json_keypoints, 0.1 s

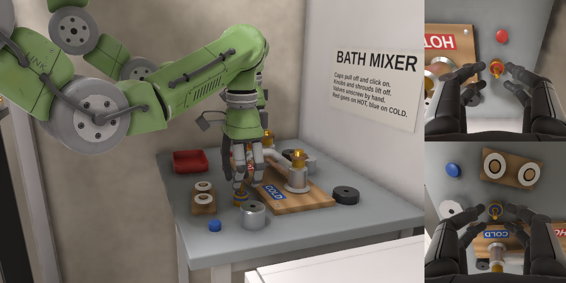R 391 -43 59, 0 1 -100, 0 100 1, 31, tips 18 -24 146, 18 24 146, -18 23 146, -18 -24 146. L 515 230 57, 0 0 -100, 0 100 0, 31, tips 19 23 146, 18 -24 146, -18 -24 146, -18 24 146. Base. Camera 178 -641 341, 24 92 -30, 97 -25 -2
{"right": {"points": [391.0, -43.4, 178.8, 391.0, -68.3, 58.7, 390.8, -17.0, 59.0], "thumb": [18.4, -23.8, 146.1], "index": [18.4, 23.5, 146.2], "middle": [-18.4, 23.4, 146.4], "ring": [-18.4, -24.5, 145.9]}, "left": {"points": [515.4, 230.0, 176.9, 515.4, 255.9, 57.0, 515.4, 204.8, 56.9], "thumb": [18.5, 23.3, 146.4], "index": [18.4, -23.8, 146.3], "middle": [-18.4, -23.8, 146.4], "ring": [-18.4, 23.8, 146.3]}, "base": [0.0, 0.0, 0.000]}

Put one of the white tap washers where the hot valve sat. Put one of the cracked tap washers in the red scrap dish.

{"right": {"points": [381.6, -42.9, 198.6, 381.2, -67.9, 78.5, 381.1, -16.7, 78.7], "thumb": [18.0, -24.3, 146.1], "index": [18.4, 24.2, 146.1], "middle": [-18.4, 24.0, 146.3], "ring": [-18.4, -24.2, 145.9]}, "left": {"points": [517.3, 204.8, 219.4, 517.1, 230.7, 99.5, 517.3, 179.7, 99.3], "thumb": [18.5, 24.0, 146.4], "index": [18.4, -24.3, 146.4], "middle": [-18.4, -24.4, 146.2], "ring": [-18.4, 23.7, 146.4]}}
